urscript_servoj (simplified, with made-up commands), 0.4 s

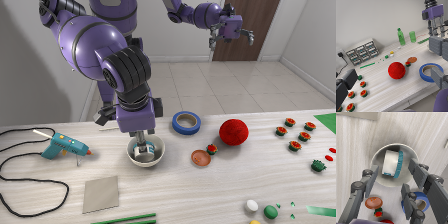R joints 90 4 -29 34 -135 96 124, 650 110 110, -17 8 -98, -99 -4 16, 53. L joints -22 21 52 122 117 -50 107, 330 471 271, 95 -27 -16, -28 -95 -11, 128. Torso joints 469. Camera 1004 114 514, -75 14 -65, 14 99 5
right: servoj([1.5695, 0.0656, -0.5117, 0.5865, -2.3528, 1.6735, 2.1689])
right: rq_move(149)
left: servoj([-0.3889, 0.3689, 0.9050, 2.1333, 2.0387, -0.8795, 1.8646])
left: rq_move(0)
set_torso([0.469])

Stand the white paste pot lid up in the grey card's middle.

right: servoj([1.5561, 0.0417, -0.5293, 0.5200, -2.3565, 1.6056, 2.1435])
